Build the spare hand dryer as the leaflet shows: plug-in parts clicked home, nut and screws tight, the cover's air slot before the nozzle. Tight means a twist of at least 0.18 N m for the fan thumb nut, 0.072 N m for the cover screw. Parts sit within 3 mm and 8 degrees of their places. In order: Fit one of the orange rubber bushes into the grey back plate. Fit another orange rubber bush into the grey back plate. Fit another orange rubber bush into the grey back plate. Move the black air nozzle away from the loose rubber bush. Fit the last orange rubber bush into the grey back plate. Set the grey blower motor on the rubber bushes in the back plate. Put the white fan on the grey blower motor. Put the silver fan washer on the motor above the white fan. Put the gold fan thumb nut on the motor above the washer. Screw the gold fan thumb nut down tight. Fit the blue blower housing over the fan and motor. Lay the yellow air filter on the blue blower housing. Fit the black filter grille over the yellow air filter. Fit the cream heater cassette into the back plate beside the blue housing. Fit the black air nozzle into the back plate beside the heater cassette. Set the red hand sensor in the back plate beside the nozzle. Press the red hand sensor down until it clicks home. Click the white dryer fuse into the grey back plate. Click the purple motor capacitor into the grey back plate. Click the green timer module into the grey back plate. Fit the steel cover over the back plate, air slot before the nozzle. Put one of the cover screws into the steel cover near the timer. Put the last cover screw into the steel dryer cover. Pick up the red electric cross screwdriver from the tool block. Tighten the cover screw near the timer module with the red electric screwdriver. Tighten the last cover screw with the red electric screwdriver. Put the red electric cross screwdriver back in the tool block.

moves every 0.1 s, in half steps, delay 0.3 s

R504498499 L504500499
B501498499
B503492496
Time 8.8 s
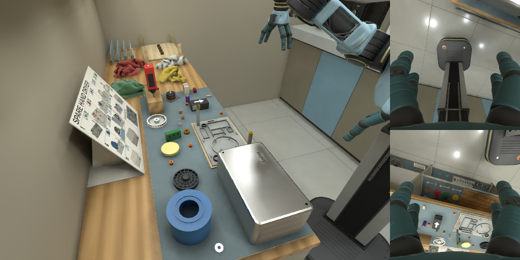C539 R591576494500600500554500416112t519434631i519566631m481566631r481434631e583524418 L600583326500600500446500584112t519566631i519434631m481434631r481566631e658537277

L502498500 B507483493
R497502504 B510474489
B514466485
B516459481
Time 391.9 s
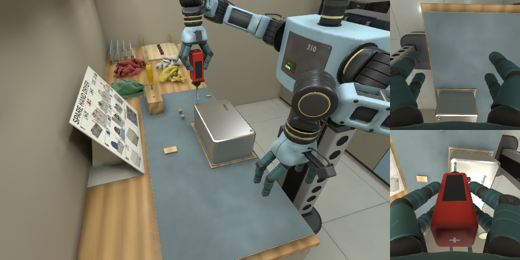C539 R501576433505599488593500536035t519474630i519525630m481526630r481474631e526544508 L550604325500600501404500473095t518556632i519444631m481444631r481556631e623557300

hold
hold
R509480496
R521464484
R547454458t500519494i500471488m500470487r500530487e498466465
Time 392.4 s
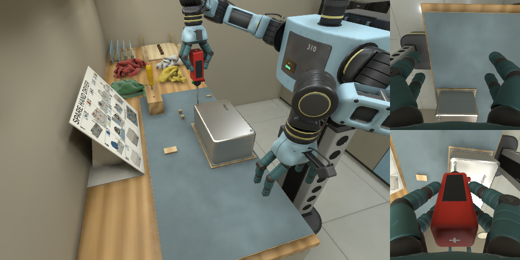C539 R502576433505599488593500537036t519474630i519526630m481526630r481474631e526543508 L550604325500600501404500473095t518556632i519444631m481444631r481556631e623557300

R572456432
R592466411
R604474401
R607484398
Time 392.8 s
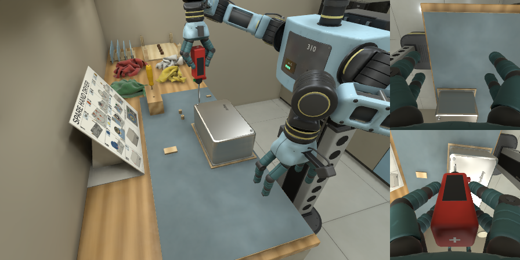C539 R504572430505599488593500537036t519474630i519526630m481526630r481474631e525541505 L550604325500600501404500473095t518556632i519444631m481444631r481556631e623557300

R609490396
R609496396
R609502396
R606510400
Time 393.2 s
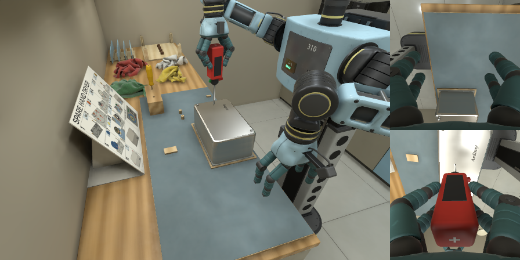C539 R521567413504599489593500537036t519474630i519526630m481526630r481474631e524534490 L550604324500600501404500473095t518556632i519444631m481444631r481556631e623556300

R599516407
R579526427
R556530449
R531526473
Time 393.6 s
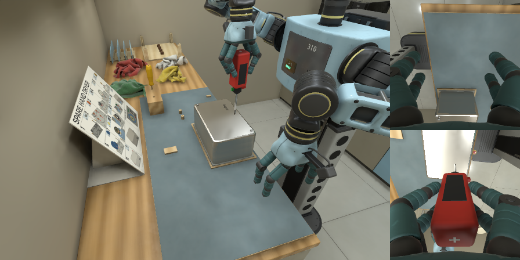C539 R536568397504599489593500537036t519474630i519526630m481526630r481474631e526531478 L550604324500600501404500473095t518556632i519444631m481444631r481556631e623556300

hold
hold
hold
hold
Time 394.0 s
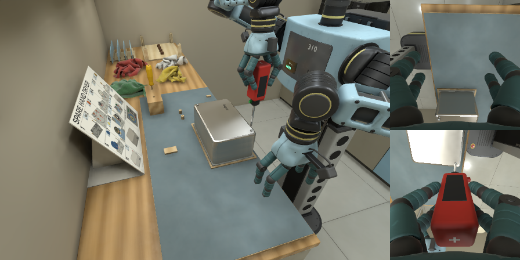C539 R546572387504599489593500537036t519474630i519526630m481526630r481474631e528530467 L550604324500600501404500473095t518556632i519444631m481444631r481556631e622556300

R505498505502502502500
R505498505504504503500
hold
R503498505
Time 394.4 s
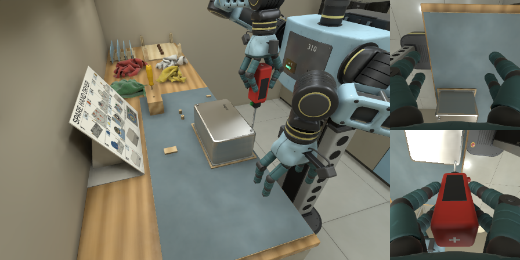C539 R547573386505599488593500537036t519474630i519526630m481526630r481474631e528531467 L550604324500600501404500473095t518556632i519444631m481444631r481556631e623556300

R503498505500502500500
hold
hold
hold
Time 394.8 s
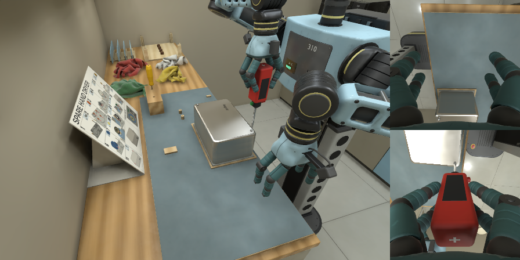C539 R547573386503599490594500535036t519474630i519526630m481526630r481474631e528530466 L550604324500600501404500473095t518556632i519444631m481444631r481556631e623556300

hold
R500498502
hold
R500502502
R501504504
R501506504
R501506504
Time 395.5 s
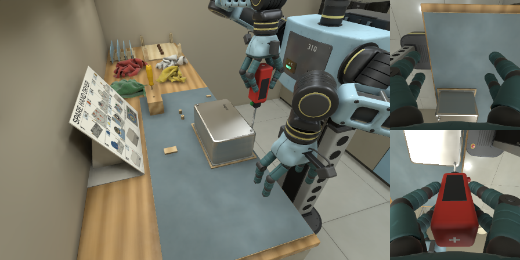C539 R547573386503599490594500535036t519474630i519526630m481526630r481474631e528530466 L550604324500600501404500473095t518556632i519444631m481444631r481556631e623556300

R502510502
R502510502
R504508503
hold
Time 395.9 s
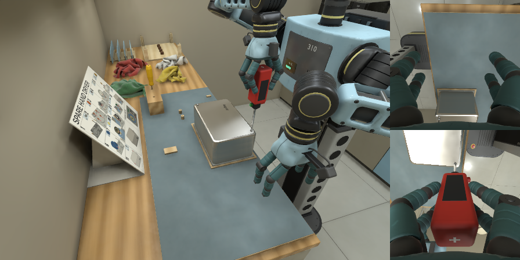C539 R547575387503599490594500535036t519474630i519526630m481526630r481474631e528531466 L550604324500600501404500473095t518556632i519444631m481444631r481556631e623556300

hold
hold
R500506502
hold
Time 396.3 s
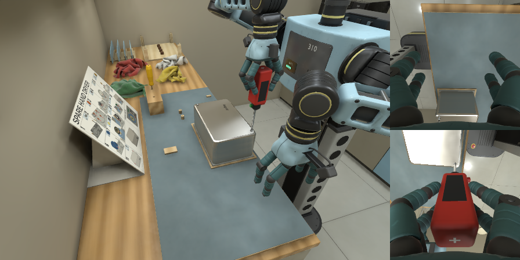C539 R547575387503599489594501534036t519474630i519526630m481526630r481474631e528531466 L550604325500600501404500473095t518556632i519444631m481444631r481556631e623556300

R502510502
R502510502
hold
Rt500520494i501470487m501469487r501531486
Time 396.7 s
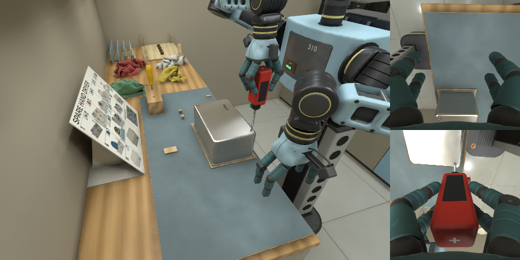C539 R547575386503599489594501535036t519474630i519526630m481526630r481474631e528531466 L550604324500600501404500473095t518556632i519444631m481444631r481556631e622556300

R500510502
hold
R502510502
R502510502
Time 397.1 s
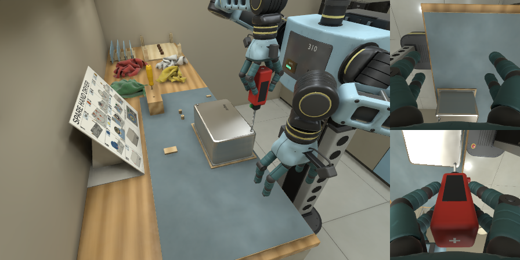C539 R547576387503599489594501535035t519474630i519526630m481526630r481474630e528531466 L550604325500600501404500473095t518556632i519444631m481444631r481556631e622556300

R502510502
hold
hold
R502510502
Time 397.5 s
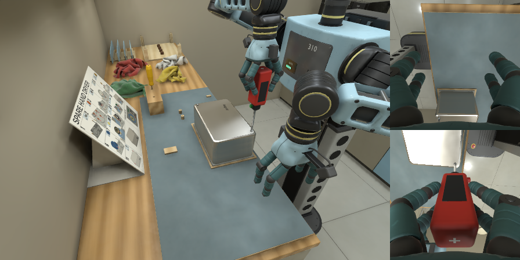C539 R547576387503599489594500535035t519474630i519526630m481526630r481474630e528531466 L550604325500600501404500473095t518556632i519444631m481444631r481556631e622556300

hold
R502510502
hold
R500510502
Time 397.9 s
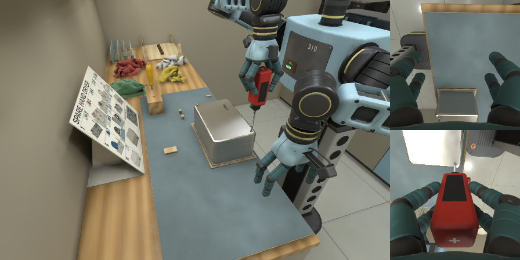C539 R547576386503599489594501535035t519474630i519526630m481526630r481474630e528531466 L550604324500600501404500473095t518556632i519444631m481444631r481556631e622556300

hold
R500510502
R502510502
R502510502
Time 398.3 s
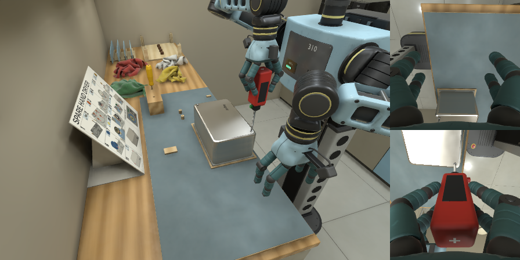C539 R547576386503599489594501535035t519474630i519526630m481526630r481474630e527531466 L550604324500600501404500473095t518556632i519444631m481444631r481556631e622556300

hold
hold
hold
hold
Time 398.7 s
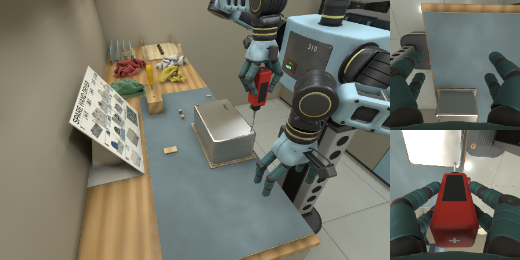C539 R547576386503599489594500535035t519474630i519526630m481526630r481474630e527531466 L550604325500600501404500473095t518556632i519444631m481444631r481556631e622556300

hold
Ri501469487m501468486r501532486
hold
hold
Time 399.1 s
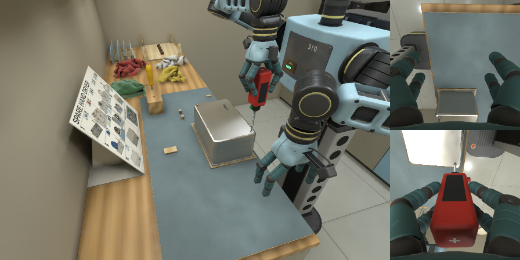C539 R547577386503599490594500535035t519474630i519525630m481526630r481474630e527531466 L550604324500600501404500473095t518556632i519444631m481444631r481556631e622556300

R502508502
R502510502
Rt500522493i501471488m501467486r501531487
hold
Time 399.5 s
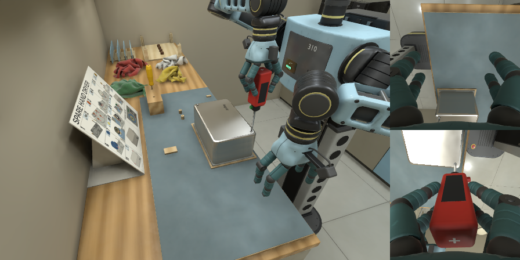C539 R547577386503599490593501536035t518473630i519525630m481526630r481475630e527531466 L550604324500600501404500473095t518556632i519444631m481444631r481556631e622556300

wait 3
R502504502
R502498502500504500500
R502496502500500500500
R502496502500496500500
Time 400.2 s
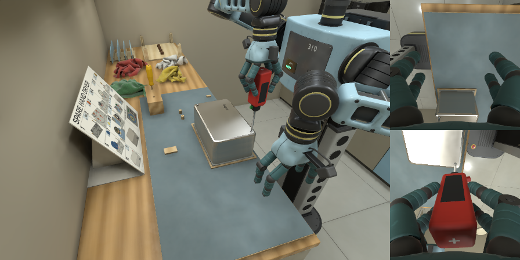C539 R547577387503599490593501536035t518473630i519524630m481526630r481475630e527531466 L550604324500600501404500473095t518556632i519444631m481444631r481556631e622556300

R502494502500492500500
R502494502500490500500
R502492502500492500500
R502492502498492500500
R501492504498494500500m501468486
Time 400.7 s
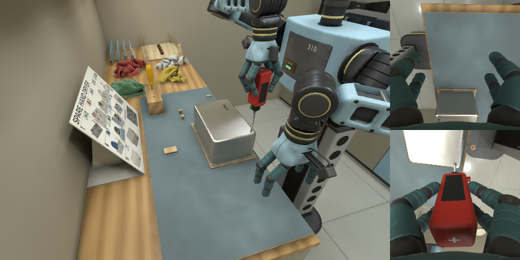C539 R547576386504599490592501540036t518473630i519525630m481526630r481475630e527532466 L550604324500600501404500473095t518556632i519444631m481444631r481556631e623556300

hold
Rm501469487r501531487
hold
hold
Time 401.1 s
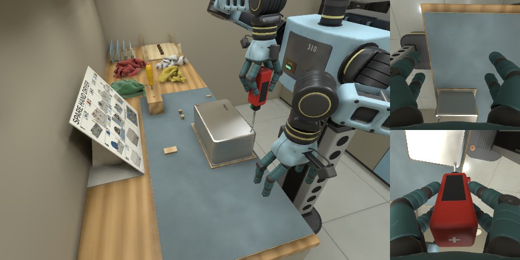C539 R547576386504599490590500544036t518473630i519525630m481526630r481475630e527532466 L550604324500600501404500473095t518556632i519444631m481444631r481556631e623556300

R494480509
R484464519
R457452543500502500500
R431454564500504500500t500521493i500471488r500530487
R409462585500506500500
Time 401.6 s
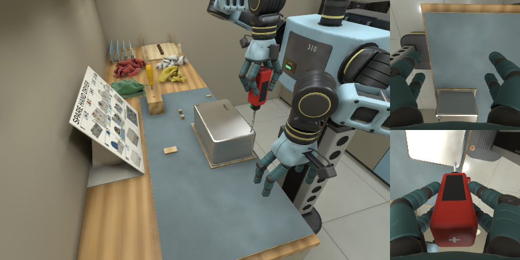C539 R547575387505599490590500544036t518473630i519525630m481526630r481475630e527532466 L550604324500600501404500473095t518556632i519444631m481444631r481556631e623556300

R397472595500506500500
R392480598502506500500
R392486600502506502500
R390490600502508502500
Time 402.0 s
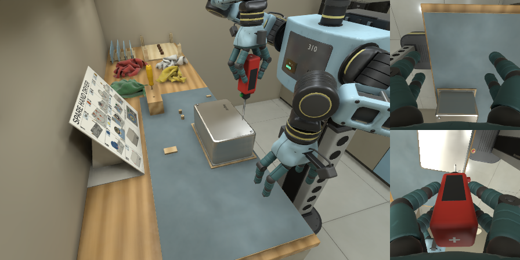C539 R538568395504599489590500543036t518473630i519525630m481526630r481475630e526531475 L550604324500600501404500473095t518556632i519444631m481444631r481556631e623556300

R392492600e502516576
R390496600502508500500e504518568
R390498601502508500500e505516560
R390502600502508500500e507516552
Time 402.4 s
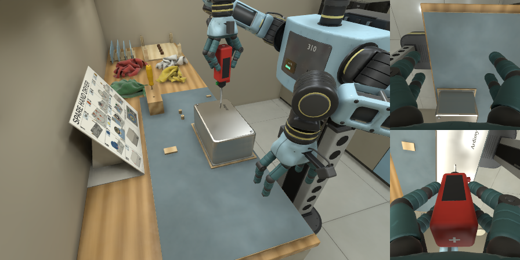C539 R520566410504599489592501540036t518473630i519525630m481526630r481475630e524534489 L550604324500600501404500473095t518556632i519444631m481444631r481556631e623557300

R390506600502506502500e506518544
R390508600500506502500
R392510600500506502500
R392512600500508500500
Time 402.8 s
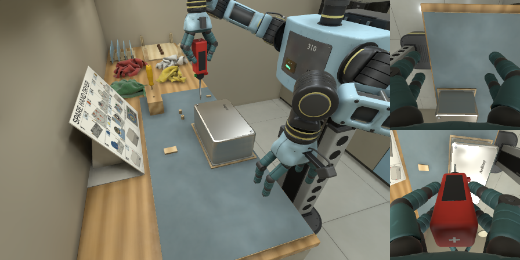C539 R502565426504599489593500536036t518473630i519525630m481526630r481475630e525537500 L550604324500600501404500473095t518556632i519444631m481444631r481556631e623556300

R392514600502508502500
R392518598502508502500
R392522598502506502500
R393530596502506502500
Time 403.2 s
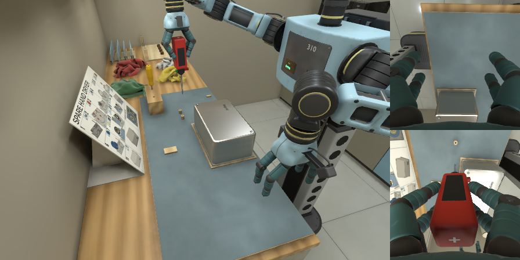C539 R484567442504599488595500533036t518473630i519525630m481526630r481475630e526540505 L550604325500600501404500473095t518556632i519444631m481444631r481556631e623557300

R395536594502506502500
R400548589502506502500
R412556581502506502500
R436562559
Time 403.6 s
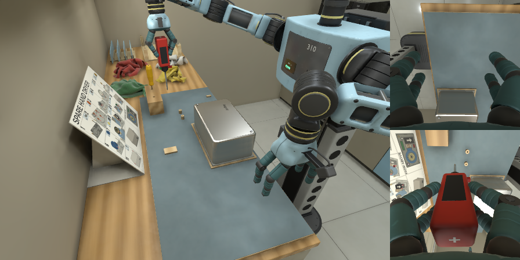C539 R464571459504599488596500529036t518473630i519525630m481526630r481475630e524543503 L550604325500600501404500473095t518556632i519444631m481444631r481556631e623557300

R460558537
R482542519503502505500
hold
hold
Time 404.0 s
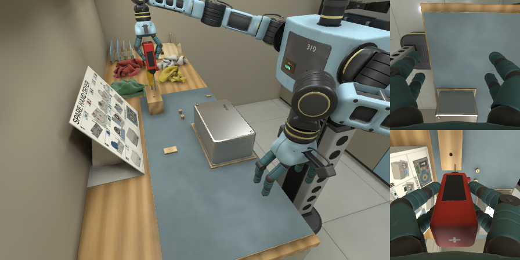C539 R451579471504599488597499526036t518473630i519525630m481526630r481475630e522545496 L550604325500600500404500473095t518556632i519444631m481444631r481556631e623557300

hold
hold
hold
hold
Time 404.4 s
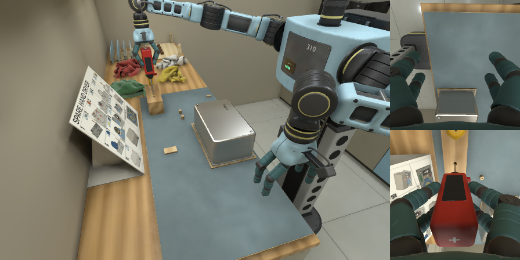C539 R449585473502599489597501525036t518474630i519525630m481526630r481475630e521547495 L550604325500600501404500473095t518556632i519444631m481444631r481556631e623557300

R506496499
R508496500
hold
R506496499
hold
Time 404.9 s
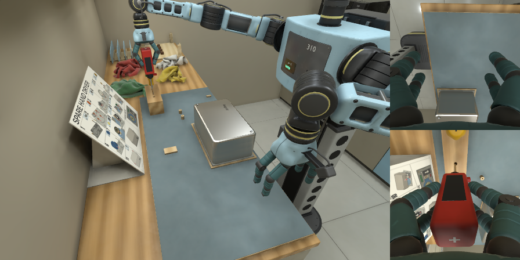C539 R449585473502599490597501525036t518474630i519525630m481526630r481475630e521547495 L550604325500600501404500473095t518556632i519444631m481444631r481556631e623557300

hold
hold
R504504501498502500500
R504510501498504498500
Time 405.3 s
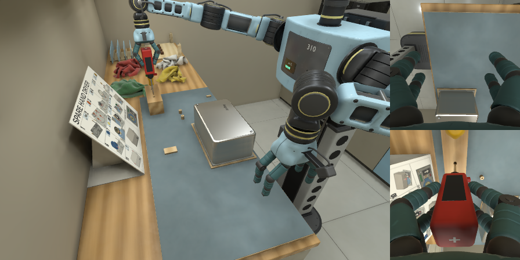C539 R449585473502599489597501525036t518474630i519525630m481526630r481475630e521547496 L550604325500600501404500473095t518556632i519444631m481444631r481556631e623557300

R504518501
R504520501
R504516501
hold
hold
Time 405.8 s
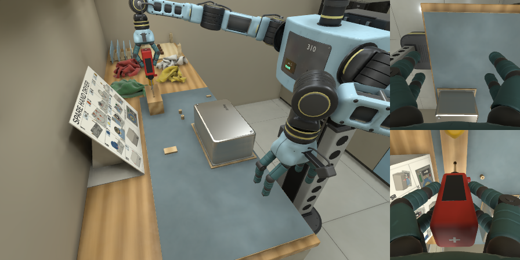C539 R449586473503599489597500524036t518474630i519525630m481526630r481475630e521548496 L550604325500600501404500473095t518556632i519444631m481444631r481556631e623557300

hold
R506518501
R506540501
R506562501
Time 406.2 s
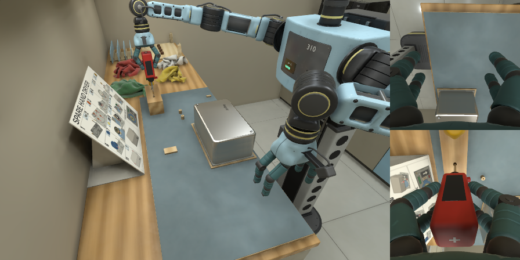C539 R449589473503599489597500523036t518474630i519525630m481526630r481475630e521549496 L550604325500600501404500473095t518556632i519444631m481444631r481556631e623557300

R504568501
R504560503
R504544501
R504524501
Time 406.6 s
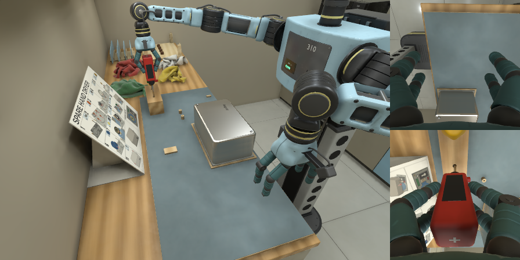C539 R449596473503599489597500524036t518474630i519525630m481526630r481475630e521553500 L550604325500600501404500473095t518556632i519444631m481444631r481556631e623557300

hold
hold
R504498501
hold
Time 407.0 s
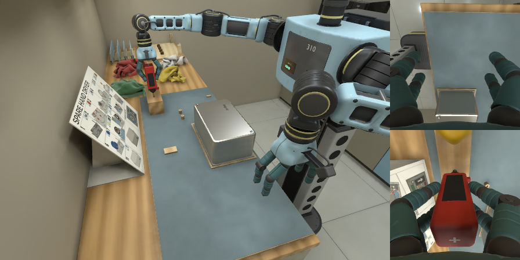C539 R449603473503599489597500523036t518474630i519525630m481526630r481475630e521556501 L550604325500600501404500473095t518556632i519444631m481444631r481556631e623557300

hold
R504500501t500511497i500484495m500484495r500516495
Rt500501500i500501500m500500501r500499500
Rt500498500i500502500m500502500r500498500
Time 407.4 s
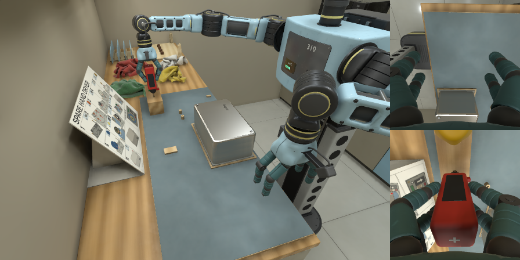C539 R449603473503599489597500523035t518474630i519525630m481526630r481475630e521556501 L550604325500600501404500473095t518556632i519444631m481444631r481556631e623557300

Rt500496500i500503500m500504500r500496500
R504500501t500491500i500509500m500509500r500491500
Rt500491500i500510500m500509500r500490500
Rt500494500i500507500m500506500r500493500
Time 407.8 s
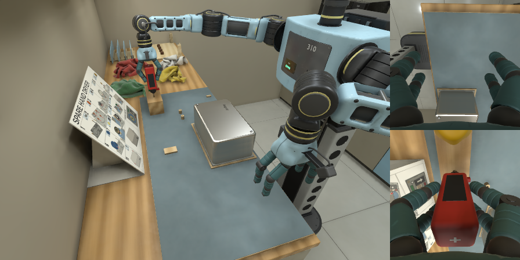C539 R449603473503599489597500523039t518472631i519528630m481528631r481472631e521556501 L550604325500600501404500473095t518556632i519444631m481444631r481556631e623557300

hold
hold
Rt500500501
Ri500500501
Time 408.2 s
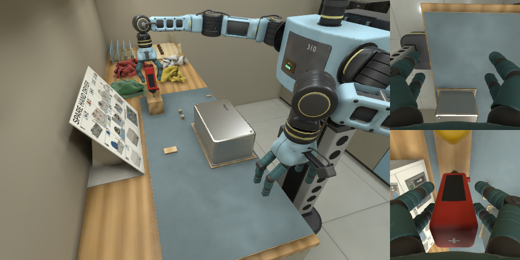C539 R449603473503599489597500523057t518463630i519536631m481536631r481464631e521556501 L550604325500600501404500473095t518556632i519444631m481444631r481556631e623557300

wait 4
R502498502
hold
hold
hold
R510494479
R517488454
